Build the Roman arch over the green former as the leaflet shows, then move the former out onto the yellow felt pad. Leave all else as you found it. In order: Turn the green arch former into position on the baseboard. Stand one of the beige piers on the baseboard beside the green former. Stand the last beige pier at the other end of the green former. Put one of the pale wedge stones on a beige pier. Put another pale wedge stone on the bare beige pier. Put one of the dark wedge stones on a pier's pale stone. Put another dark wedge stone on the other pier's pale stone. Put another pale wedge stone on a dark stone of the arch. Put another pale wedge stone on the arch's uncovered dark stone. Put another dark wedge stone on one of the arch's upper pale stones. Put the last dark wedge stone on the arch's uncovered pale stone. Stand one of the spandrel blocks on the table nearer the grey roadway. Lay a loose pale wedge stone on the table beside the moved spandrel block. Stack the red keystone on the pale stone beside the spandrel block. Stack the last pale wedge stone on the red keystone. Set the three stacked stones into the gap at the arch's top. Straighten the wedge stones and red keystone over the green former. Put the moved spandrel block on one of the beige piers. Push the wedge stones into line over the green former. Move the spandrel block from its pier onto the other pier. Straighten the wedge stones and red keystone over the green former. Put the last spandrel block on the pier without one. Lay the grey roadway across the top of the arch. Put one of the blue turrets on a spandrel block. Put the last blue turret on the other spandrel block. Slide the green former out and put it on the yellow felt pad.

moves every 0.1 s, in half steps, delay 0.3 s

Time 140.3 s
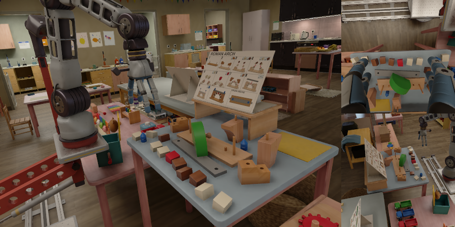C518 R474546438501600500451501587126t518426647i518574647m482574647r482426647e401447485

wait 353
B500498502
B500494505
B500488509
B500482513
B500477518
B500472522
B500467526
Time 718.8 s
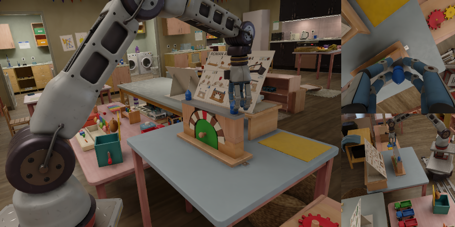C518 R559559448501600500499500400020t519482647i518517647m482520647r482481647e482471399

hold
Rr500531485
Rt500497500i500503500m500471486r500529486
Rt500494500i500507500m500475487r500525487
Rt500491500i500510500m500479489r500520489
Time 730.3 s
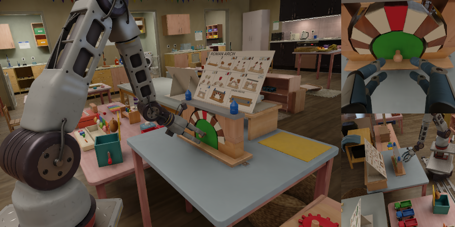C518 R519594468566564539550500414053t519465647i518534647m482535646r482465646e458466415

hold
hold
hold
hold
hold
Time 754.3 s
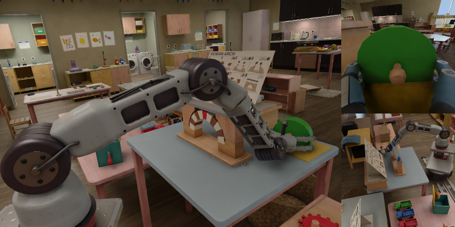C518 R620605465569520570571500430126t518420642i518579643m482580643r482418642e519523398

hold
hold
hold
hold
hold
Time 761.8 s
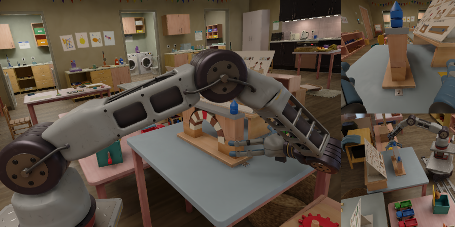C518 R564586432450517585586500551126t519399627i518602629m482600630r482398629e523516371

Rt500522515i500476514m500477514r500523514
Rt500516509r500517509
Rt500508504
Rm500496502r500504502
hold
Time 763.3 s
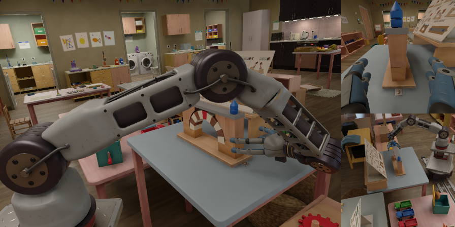C518 R564586432450517585586500551126t519426646i518574646m482574647r482426647e523516371

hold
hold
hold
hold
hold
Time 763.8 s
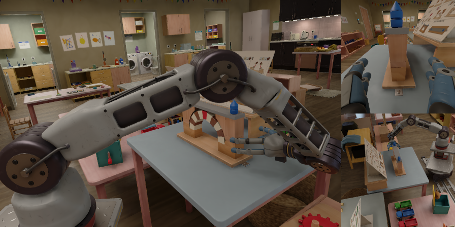C518 R564586432450517585586500551126t519426646i518574646m482574647r482426647e523516371

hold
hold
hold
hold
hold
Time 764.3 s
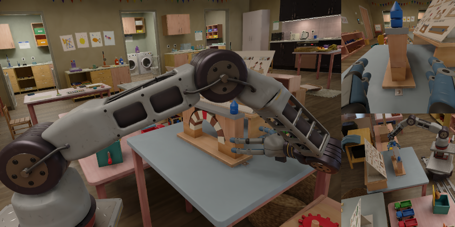C518 R564586432450517585586500551126t519426646i518574646m482574647r482426647e523516371

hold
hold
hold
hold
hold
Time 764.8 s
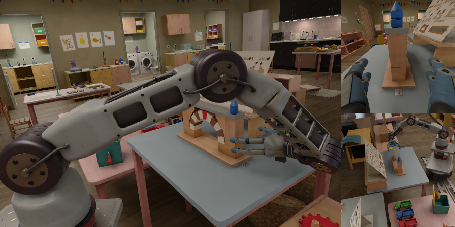C518 R564586432450517585586500551126t519426646i518574646m482574647r482426647e523516371

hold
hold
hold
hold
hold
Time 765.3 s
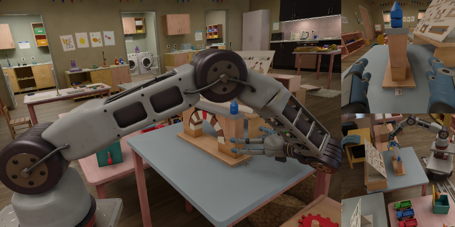C518 R564586432450517585586500551126t519426646i518574646m482574647r482426647e523516371

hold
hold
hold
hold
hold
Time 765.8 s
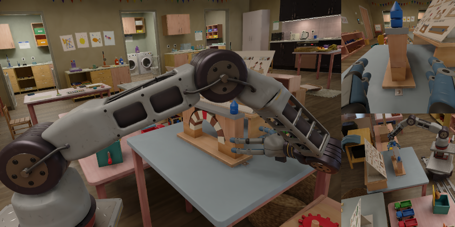C518 R564586432450517585586500551126t519426646i518574646m482574647r482426647e523516371

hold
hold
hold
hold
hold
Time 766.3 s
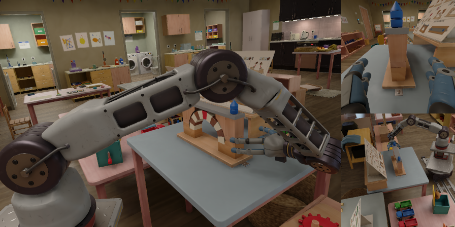C518 R564586432450517585586500551126t519426646i518574646m482574647r482426647e523516371

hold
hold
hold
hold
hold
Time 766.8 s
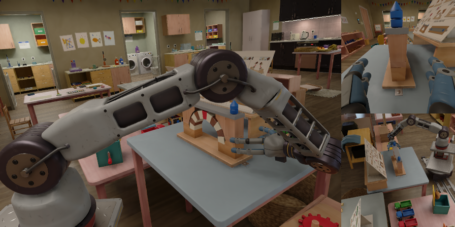C518 R564586432450517585586500551126t519426646i518574646m482574647r482426647e523516371

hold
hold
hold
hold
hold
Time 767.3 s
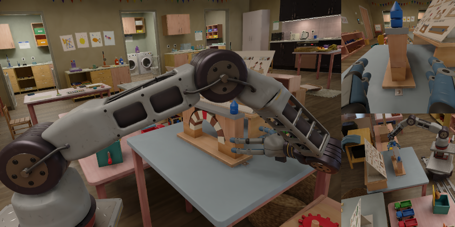C518 R564586432450517585586500551126t519426646i518574646m482574647r482426647e523516371

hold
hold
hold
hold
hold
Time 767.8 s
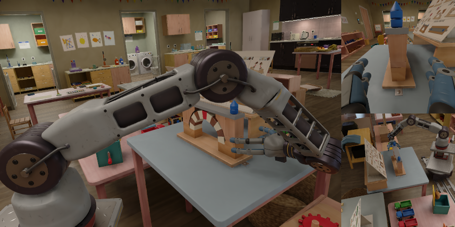C518 R564586432450517585586500551126t519426646i518574646m482574647r482426647e523516371

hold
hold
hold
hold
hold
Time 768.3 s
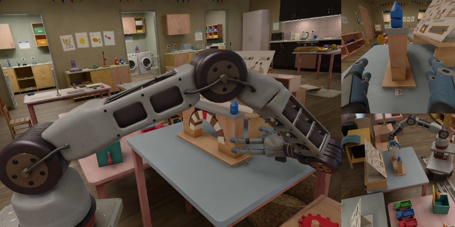C518 R564586432450517585586500551126t519426646i518574646m482574647r482426647e523516371

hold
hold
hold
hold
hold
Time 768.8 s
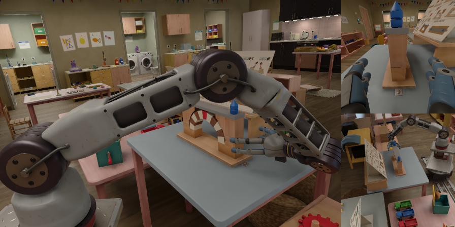C518 R564586432450517585586500551126t519426646i518574646m482574647r482426647e523516371

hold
R496502505t500501500i500497500m500499500r500501500
R492502512t500505500i500494500m500495500r500505500
R484504526t500508500i500491500m500492500r500508500
R478508537t500510500i500490500m500490500r500510500
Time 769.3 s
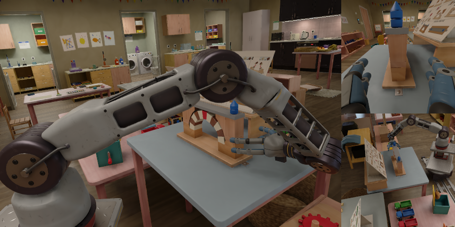C518 R563587433450517585586500551126t519427646i518572646m482573647r482427647e523516372

R470510550t500510500i500490500m500490500r500510500
R469512555t500508500i500490500m500490500r500510500
R468512557t500506500i500489500m500490500r500510500
R469512553t500505500i500489500m500489500r500511500
R472508546t500506500i500489500m500489500r500511500
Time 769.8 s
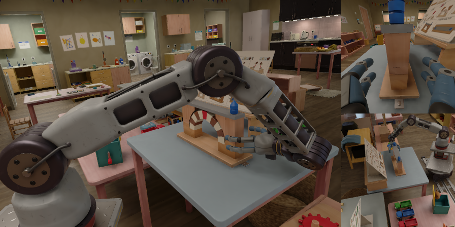C518 R557589444450516585586500551099t519442647i518557646m482558647r482443647e521514378

R475508541t500507500i500494500m500496500r500504500
R482506532t500508500i500496500m500496500r500504500
R487504521t500505500i500499500m500500499r500500499
R492502512t500501500i500491500m500492499r500508499
R496502507t500498500i500499500m500499500r500501500
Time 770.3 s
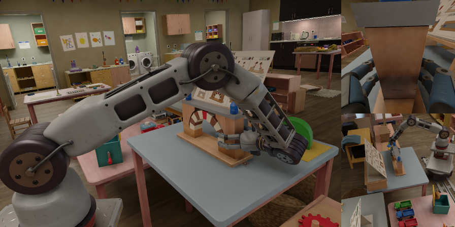C518 R551591455450516585586500551077t519452647i518545646m482547647r482453647e519513385

Rt500501500m500499500r500501500
Rt500502500i500499500m500497500r500503500
Rt500508499i500490499m500488499r500512499
Rt500502500i500501500m500501500r500499500
Rt500501500
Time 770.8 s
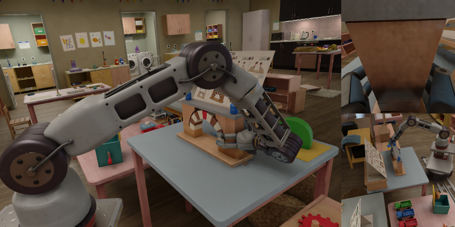C518 R550591456450516585586500551074t519453647i518543646m482543646r482457646e519512386

hold
hold
Rm500501500
hold
hold
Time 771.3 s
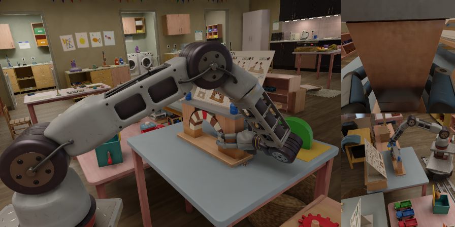C518 R550591456450516585586500551071t519456647i518543646m482544646r482456646e519512386

hold
hold
hold
hold
hold
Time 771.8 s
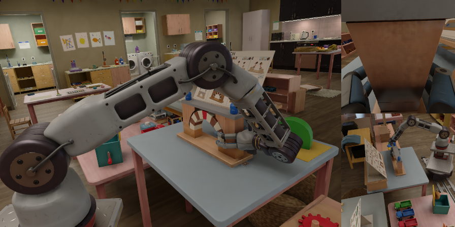C518 R550591456450516585586500551071t519456647i518543646m482544646r482456646e519512386

hold
hold
hold
Rt500501500i500499500m500499500r500501500
Rt500505500i500495500m500495500r500505500
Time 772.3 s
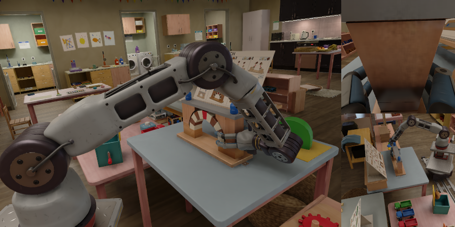C518 R550591456450516585586500551071t519456647i518543646m482544646r482456646e519512386

hold
R499500502t500505500i500495500m500495500r500505500
Rt500505500i500495500m500495500r500505500
Rt500505500i500495500m500495500r500505500
Rt500505500i500495500m500495500r500505500
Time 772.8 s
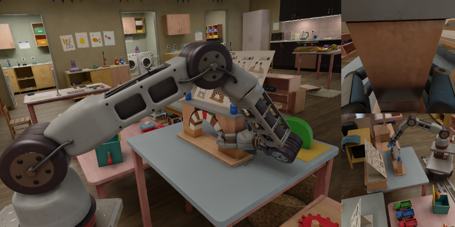C518 R550591456450516585586500551062t519461647i518539646m482539646r482461646e519512386

Rt500505500i500495500m500495500r500505500
Rt500505500i500495500m500495500r500505500
Rt500505500i500495500m500495500r500505500
Rt499500500i500495500m500495500r500505500
Rt500499500i500500501m500500501r500505500
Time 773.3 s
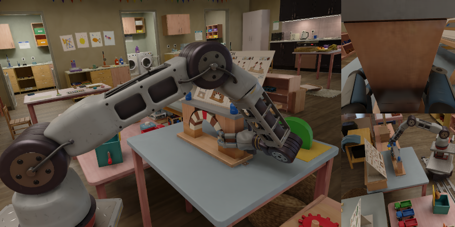C518 R550591456450516585586500551046t519469647i518531647m482532646r482468646e519512386

Rt500505499i500494499m500495499r500505499
Rt500511498i500488497m500488497r500512497
Rt500514497i500482495m500482495r500517495
Rr500517495
hold
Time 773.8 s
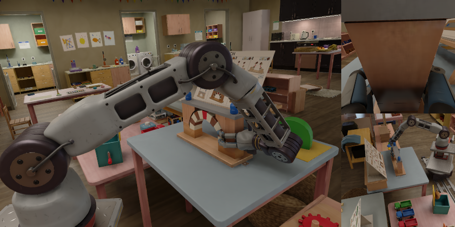C518 R550591456450516585586500551043t518471647i518530647m482530647r482471646e519512386

hold
hold
R499500502
hold
hold
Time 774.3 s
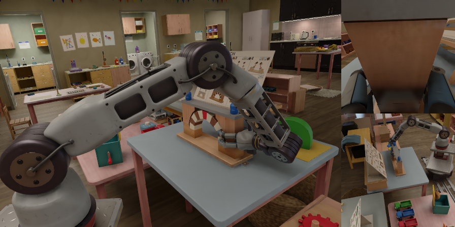C518 R550591456450516585586500551043t518471647i518529647m482530646r482471646e519512386

hold
hold
hold
hold
hold
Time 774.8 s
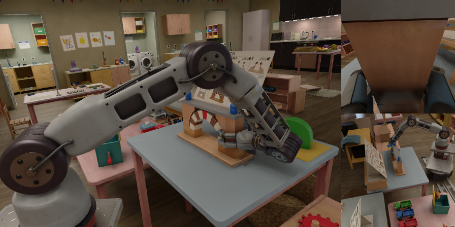C518 R550591456450516585586500551043t518471647i518529647m482530646r482471646e519512386

hold
hold
hold
R499500502
hold
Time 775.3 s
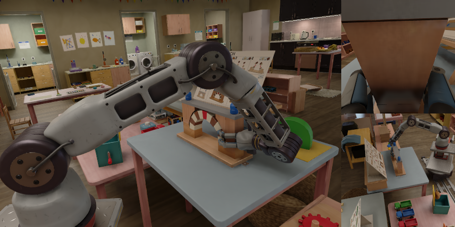C518 R550591456450516585586500551043t518471647i518529647m482530646r482471646e519512386

hold
hold
hold
hold
hold
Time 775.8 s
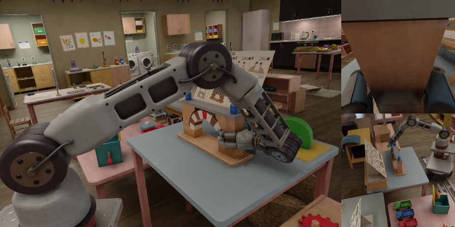C518 R550591457450516585586500551043t518471647i518529647m482530646r482471646e518512386

hold
hold
hold
hold
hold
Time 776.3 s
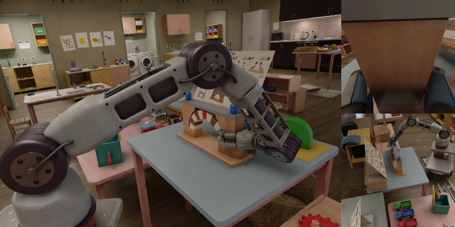C518 R550591457450516585586500551043t518471647i518529647m482530646r482471646e518512386

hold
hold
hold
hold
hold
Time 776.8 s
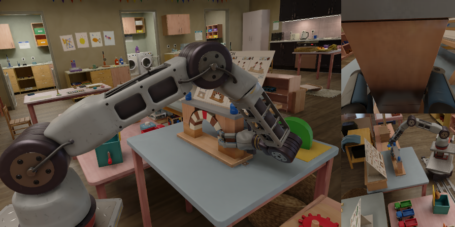C518 R550591457450516585586500551043t518471647i518529647m482530646r482471646e518512386

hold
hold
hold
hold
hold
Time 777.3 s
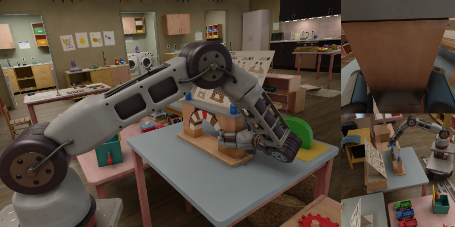C518 R550591457450516585586500551043t518471647i518529647m482530646r482471646e518512386

Rt500510497i500486496m500486497r500513497
Rt500504499i500495499m500495499r500505499
Rt500499500i500501500m500501500r500499500
hold
Rt500499500
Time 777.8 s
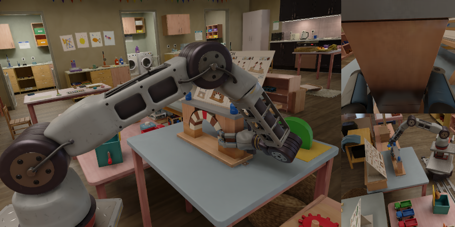C518 R550591457450516585586500551043t518471647i518530647m482530646r482471646e518512386

Rt500499500i500501500m500501500r500499500
Rt500497500i500502500m500503500r500498500
Rt500493500i500507500m500507500r500493500
Rt500491500i500509500m500509500r500490500
Rt500490500i500511500m500510500r500489500
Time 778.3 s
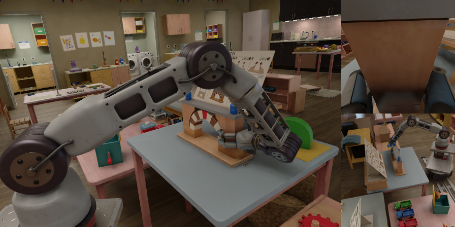C518 R550591457450517585586500551049t518467647i518532647m482533646r482468646e518512386

Rt500491500i500509500m500509500r500490500
hold
Rm500503500
hold
hold
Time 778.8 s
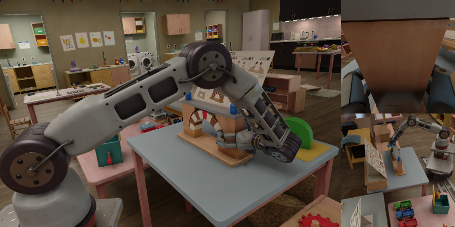C518 R550591457450516585586500551075t518454647i518545647m482545647r482455646e518512386

hold
R503498497
R512496481
R522492461
R534488441
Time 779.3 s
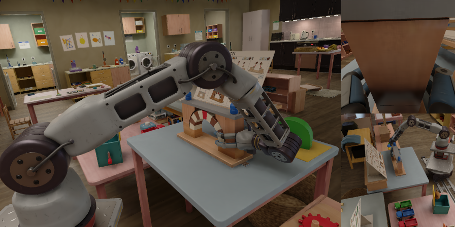C518 R550591457450516585586500551076t518454647i518545647m482546647r482454646e519512386

R543484427
R547484420
R545482420
R536464436
R526438456
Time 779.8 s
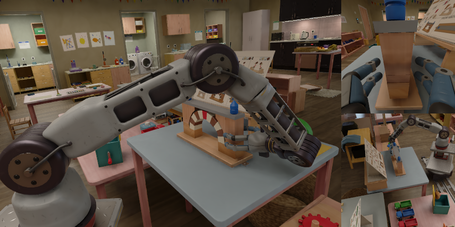C518 R559588441450517585586500551076t518454647i518545647m482546647r482454646e521514377

R513412479
R505398491
R501408498499506496500
R498434499500512494500
R496458499501522490500
